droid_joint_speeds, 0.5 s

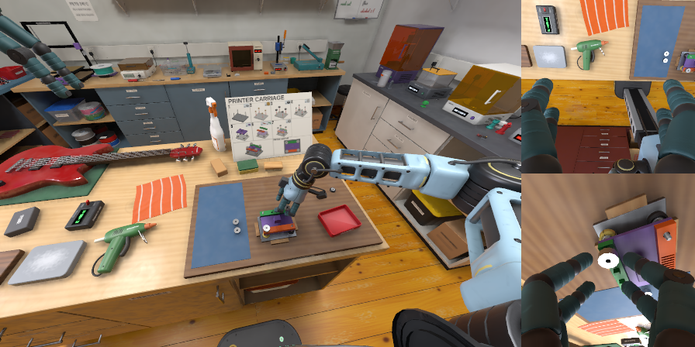R joints 86 56 -98 114 -93 64 78, 454 -148 953, 11 27 -96, -93 36 0, 31, tips 19 -23 131, 19 23 131, -19 23 131, -19 -23 131. L joints 153 29 -139 59 -42 111 -75, 476 303 1351, 0 0 -100, 0 -100 0, 112, tips 19 66 131, 19 -66 131, -19 -66 131, -19 66 131. Torso joints 745. Base. Head -10 45. Camera 134 -14 1447, 69 -12 -71, -17 -98 0

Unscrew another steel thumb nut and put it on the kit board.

[0.00, 0.00, 0.00, 0.01, -0.02, 0.00, 0.05, 0.91, 0.000, 0.018, -0.001, 0.000, -0.019, -0.002, 0.000, -0.017, -0.001, 0.000, 0.017, -0.001, 0.00, 0.00, 0.00, 0.00, 0.00, 0.00, 0.00, 0.00, 0.000, 0.000, 0.000, 0.000, 0.000, 0.000, 0.000, 0.000, 0.000, 0.000, 0.000, 0.000, 0.000, 0.000, 0.000, 0.000, 0.00, 0.00]
